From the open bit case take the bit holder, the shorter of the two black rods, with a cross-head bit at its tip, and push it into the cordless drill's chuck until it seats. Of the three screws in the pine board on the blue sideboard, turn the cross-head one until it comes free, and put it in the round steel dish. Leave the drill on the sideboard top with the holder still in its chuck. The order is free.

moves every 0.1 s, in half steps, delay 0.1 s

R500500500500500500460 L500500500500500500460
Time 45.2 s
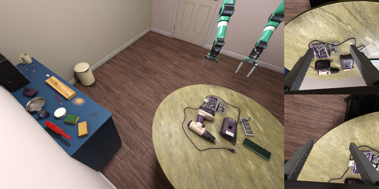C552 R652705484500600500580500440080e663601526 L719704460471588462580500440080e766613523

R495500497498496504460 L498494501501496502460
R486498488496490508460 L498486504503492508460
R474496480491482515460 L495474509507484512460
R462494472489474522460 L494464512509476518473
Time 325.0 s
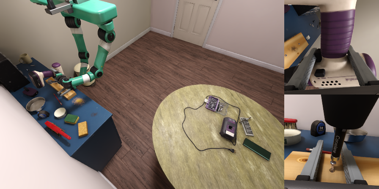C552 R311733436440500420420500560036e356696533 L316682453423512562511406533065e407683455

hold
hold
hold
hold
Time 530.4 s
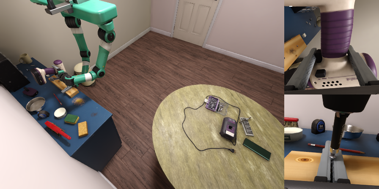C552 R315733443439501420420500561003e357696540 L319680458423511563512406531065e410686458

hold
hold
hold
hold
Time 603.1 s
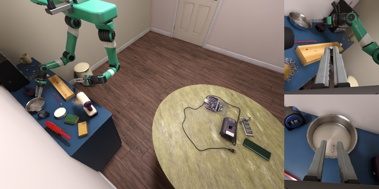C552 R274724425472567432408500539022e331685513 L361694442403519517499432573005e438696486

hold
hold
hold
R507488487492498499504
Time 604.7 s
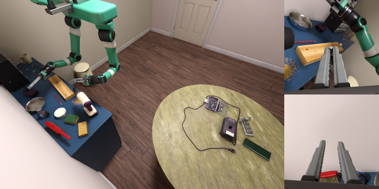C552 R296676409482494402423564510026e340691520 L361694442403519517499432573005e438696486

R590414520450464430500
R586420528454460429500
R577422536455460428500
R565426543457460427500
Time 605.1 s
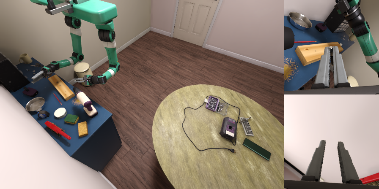C552 R311662413494470405456587476026e344692523 L361694442403519517499432573005e438696486

R554428549457460427500
R541430554457458427500
R532432559458458428500
R520436561460458427500
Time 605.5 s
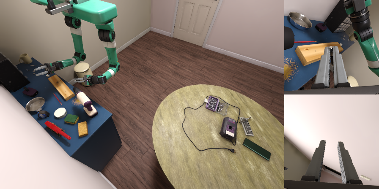C552 R320650421498450413503587450026e348694527 L361694442403519517499432573005e438696486

R511442562460458427500
R503448564461458426500
R494454566461458426500
R486460565461456426500
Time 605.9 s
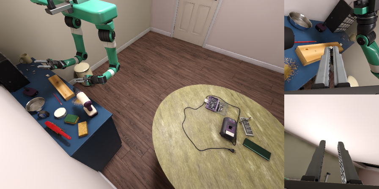C552 R322641432492434425549563440026e351695531 L361694442403519517499432573005e438696486

R479466563461456426500
R473474560461456426500
R470482555463456427500
R467490552464456426500
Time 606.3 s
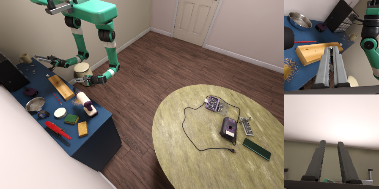C552 R318635442479425437582522448026e353696535 L361694442403519517499432573005e438696486

R465496546464456426500
R466502540464456426500
R466510535464456426500
R470516526464456426500
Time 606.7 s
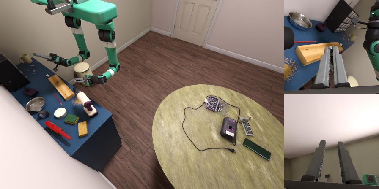C552 R313635450463426444592475471026e355696539 L361694442403519517499432573005e438696486

R472520520465454428500
R479524509465454428500
R487526503465452428500
R498526494467450429500
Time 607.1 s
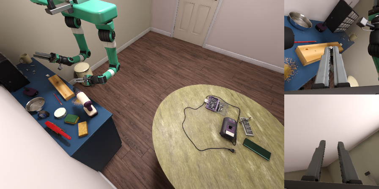C552 R308638453447434446577436503026e356696542 L361694442403519517499432573005e438696486

R507526487467450429500
R515526483465454428500
R518530483464458426500
R517542486468466421500
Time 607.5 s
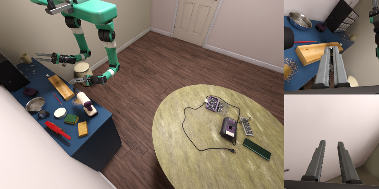C552 R310642451438447442540415535026e357696543 L361694442403519517499432573005e438696486

R521556488472472417500
R528578488481478413500
R540598486490482411500
R556616486503486411500
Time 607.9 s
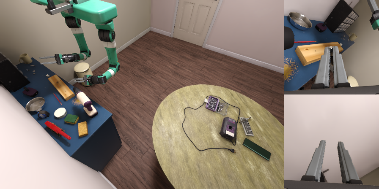C552 R313652449428471438491414551026e357696542 L361694442403519517499432573005e438696486

R574626490514488415500
R590628497523488423500
R599624505529488431500 L497500500
R605618516534486440500 L486502501502500503500
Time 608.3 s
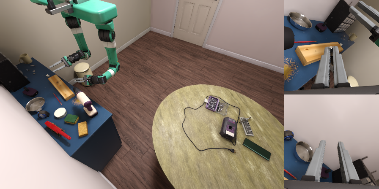C552 R326672448428511432448426543026e358696540 L361694442403519517499432573005e438696486

R610608525536486446500 L474506503504498505500
R605592532535486454500 L463508504505498509500
R593574533534488463500 L458508505505496509500
R573554531527490473500 L458508505505496509500
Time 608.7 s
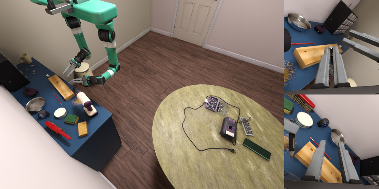C552 R344690452442544432425439524026e359696539 L357695442403516517501430572005e438696486

R554538523521492481500 L457508504506496508500
R532522515514494489500 L460508504506496508500
L463508504506498508500
L474504503
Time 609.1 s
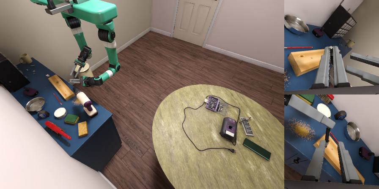C552 R353696456450558435418445513026e361696537 L350696443402511515503428569005e438696486

hold
hold
hold
R490508487500502500500
R481516477
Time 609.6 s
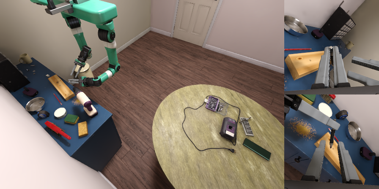C552 R353696456451559436417445512026e361696537 L347697443402509515504427569005e438696485

R475522469
R475524469498502501500
R478522472
R481520477
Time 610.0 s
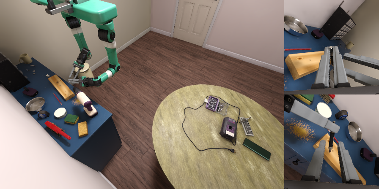C552 R350699451450559436418445513026e361696536 L347697443402509515504427569005e438696485

R483518478
R485518481
R489512486
hold
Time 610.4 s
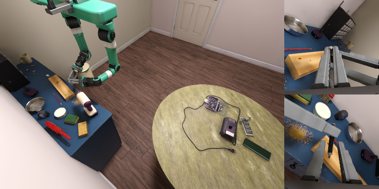C552 R346702448450558436418445514026e360696535 L347697443402509515504427569005e438696485

hold
hold
R500500500500500500474
hold
hold
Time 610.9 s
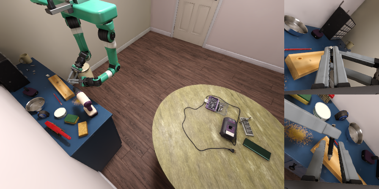C552 R346703447450558436418445514026e360696535 L347697443402509515504427569005e438696485

hold
L500502500
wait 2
R498500501500500500500
hold
